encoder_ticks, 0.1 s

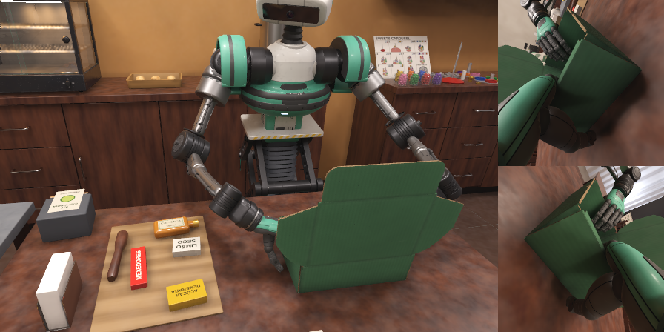R joints 34 27 -24 80 82 -67 -95, 563 -125 781, 39 24 -89, -10 97 22, 42, tips 15 18 124, 21 75 125, 4 75 125, -13 75 121, -27 78 109. L joints 41 35 -36 76 93 -60 -96, 571 135 779, 38 -23 -89, 10 97 -21, 42, tips 15 -18 125, 21 -75 125, 4 -75 125, -13 -75 122, -28 -78 109. Torso joints 239. Base. Camera 1144 -342 1331, -88 17 -44, 18 98 2
2432,2361,1781,2953,2982,1291,971,42,15,18,124,21,75,125,4,75,125,-13,75,121,-27,78,109,2515,2442,1633,2913,3106,1361,959,42,15,-18,125,21,-75,125,4,-75,125,-13,-75,122,-28,-78,109,239,0,0,2048

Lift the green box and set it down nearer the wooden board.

2488,2375,1772,2979,2971,1230,1077,42,15,19,124,21,75,126,4,75,125,-13,75,121,-28,78,109,2558,2462,1626,2956,3088,1315,1061,42,15,-18,125,21,-75,125,4,-75,125,-13,-75,122,-28,-78,109,239,0,0,2048
